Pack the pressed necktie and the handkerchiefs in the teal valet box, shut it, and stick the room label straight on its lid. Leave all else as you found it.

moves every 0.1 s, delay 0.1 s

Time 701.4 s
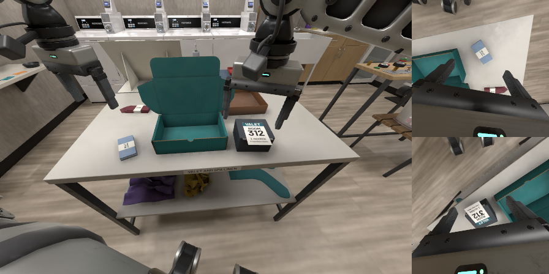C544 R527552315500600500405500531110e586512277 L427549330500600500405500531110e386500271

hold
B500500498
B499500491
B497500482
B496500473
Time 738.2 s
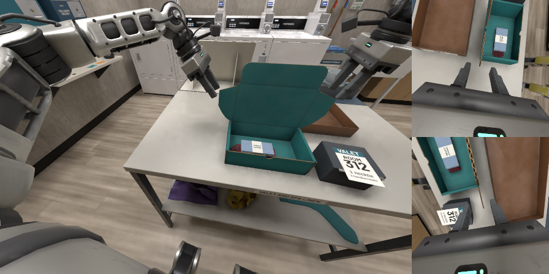C544 R593547342488599511518492598043e601514267 L508554358556583494478508403043e422518316

R498521502 L516524498
R498511501501499500493 L508512499501502500493
L503504499
R500501500500500500493
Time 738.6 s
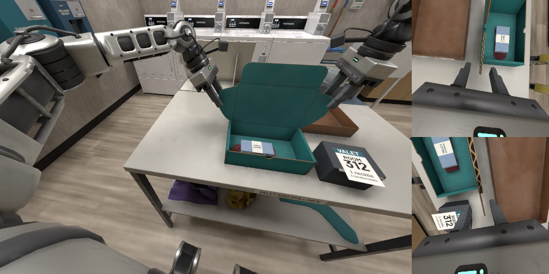C544 R592555342488599512516490598036e604518266 L514563357555583493473510404043e427521318

L500500500500499500493
R500500500500500500493
L500500500500500500493
R500500500500500500493
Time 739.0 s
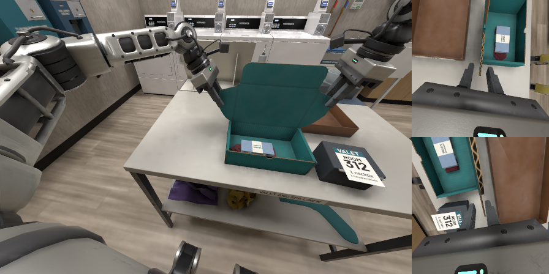C544 R592555343488599512516490598022e604518266 L515563357555583493473510404029e427521318

L500500500500500500493
R500500500500500500494
L500500500500500500494
R500500500500500500497
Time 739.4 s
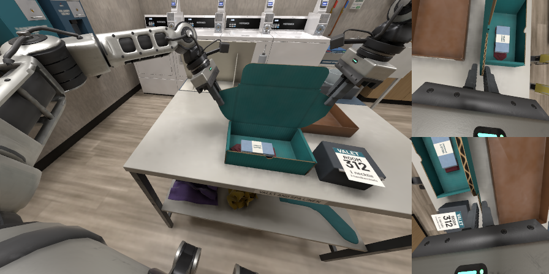C544 R592555343488599512516490598009e604518266 L515563357555583493473510404015e427521318

L500500500500500500497
R500500500500500500497
L500500500500500500497
hold
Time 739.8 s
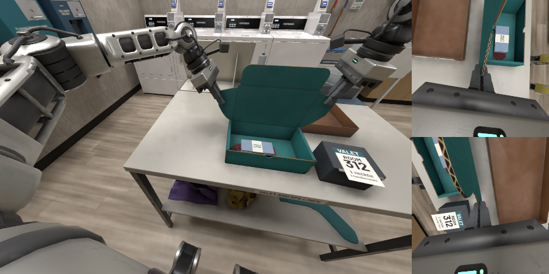C544 R592555342488599512516490598002e604518266 L515563357555583493473510404003e427521318

hold
R500499500500501500500 L500500499500499500500
R499500496500509501500 L499500495500491499500
R498500492501518502500 L499501490500481498500
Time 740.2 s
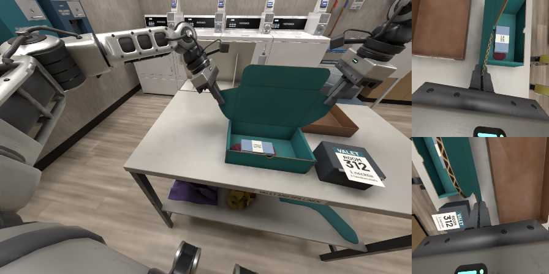C544 R592555342488599512518491598002e604518266 L515563357555583494476510403002e427521318

R496500489501526502500 L499501487500472497500
R495500490501532503500 L500501486499467497500e481481488
R494501491501533504500 L502502487499466497500e491476490
R494501492501531504500 L504502487500468497500
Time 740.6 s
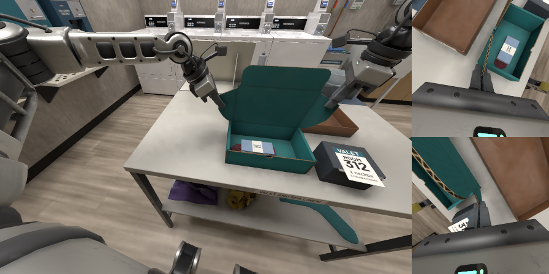C544 R590555338491598518556490582002e610519260 L514563352556580519519510402002e418517313

R493501493502529503500 L505502487500469497500
R492500493502529503500 L506502488500470497500e517478500
R492501494502529503500 L507502489501470497500e525480503
R491501494503529504500 L509503490501469496500e532487507
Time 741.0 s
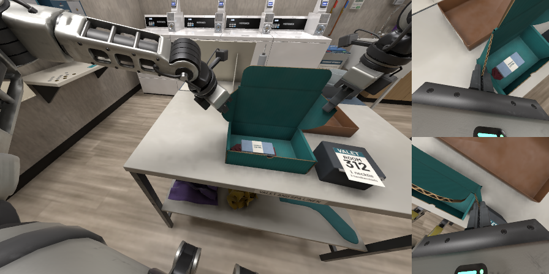C544 R587556335495597524586492550002e613519256 L516564346546577544561508421002e420507312

R489502495504533504500 L511503491502465495500e544491509
R488502495504535505500e501495496 L513503491502462494500e554492509
R489502496504533505500 L513503492502465494500e555495506
R491503496506527504500 L511504493504471494500
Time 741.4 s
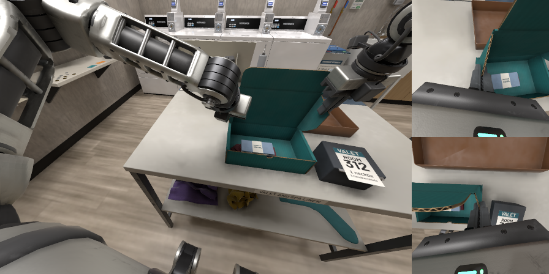C544 R583557332503595530600496503002e615518253 L521565342523572565593503463002e437502315

R493506492512518503500 L506507492510481494500
R495510487517510500500 L503511490516490495500
R497513484520503498500 L500514490519496496500
R498515484521499496500 L498515490521500497500
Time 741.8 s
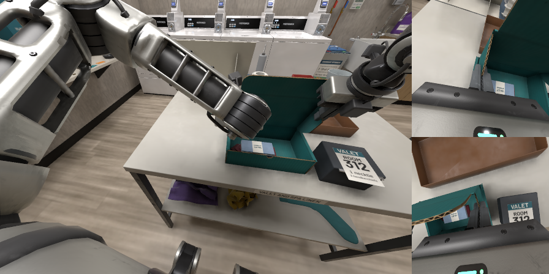C544 R580560328509587548598501479002e619520248 L523568338512557581599498487002e455503316

R498515485519497495500 L497515492520502499500e530513499
R499512488515495494515 L497513494516504500500e525510498
R500507494507494495500 L496507497509505503500
R501502498501495496500 L497503499503505504500
